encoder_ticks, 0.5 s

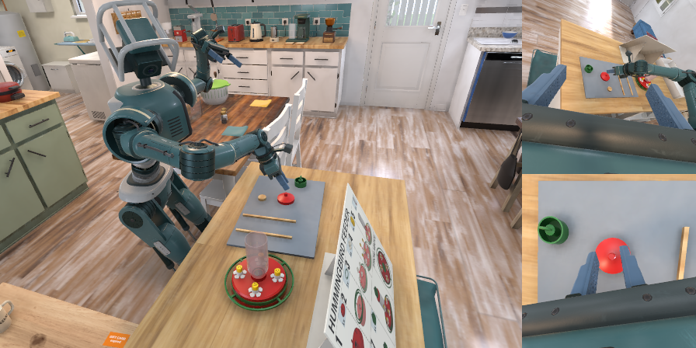R joints 94 37 -105 107 -118 67 73, 526 -124 83, 47 4 -88, 9 -100 0, 30. L joints 26 77 44 137 -64 79 43, 293 244 439, 71 -59 -38, -49 -80 34, 110. Torso joints 404. Base. Camera 542 -1076 718, -9 84 -53, 100 8 -4
3120,2471,855,3267,709,2808,2876,30,2341,2930,2544,3604,1325,2948,2535,110,404,0,0,2048

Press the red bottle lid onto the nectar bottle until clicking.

3094,2466,845,3252,682,2787,2875,30,2341,2929,2544,3604,1325,2948,2535,110,404,0,0,2048
